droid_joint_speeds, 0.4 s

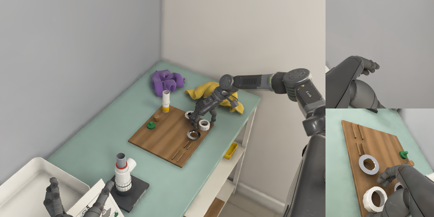R joints 65 68 -92 59 137 -46 -76, 469 -509 32, 0 0 -100, 75 66 0, 64, tips 15 7 124, 24 86 125, 6 87 125, -10 40 66, -21 39 60. L joints 30 38 16 120 69 -54 88, 484 278 521, 42 -89 17, -90 -43 -1, 96, tips 15 12 123, 21 -106 124, 4 -106 125, -13 -107 122, -28 -104 102. Torso joints 361. Base. Camera 139 614 1142, 32 -68 -66, -90 -44 2

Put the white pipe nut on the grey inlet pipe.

[0.00, 0.00, 0.00, 0.00, 0.00, 0.00, 0.00, 0.47, 0.000, 0.020, 0.000, 0.000, -0.019, 0.000, 0.000, -0.021, 0.000, 0.000, 0.000, 0.000, 0.000, 0.000, 0.000, 0.00, 0.00, 0.00, 0.00, 0.00, 0.00, 0.00, 0.00, 0.000, 0.000, 0.000, 0.000, 0.000, 0.000, 0.000, 0.000, 0.000, 0.000, 0.000, 0.000, 0.000, 0.000, 0.000, 0.000, 0.000, 0.000, 0.000]
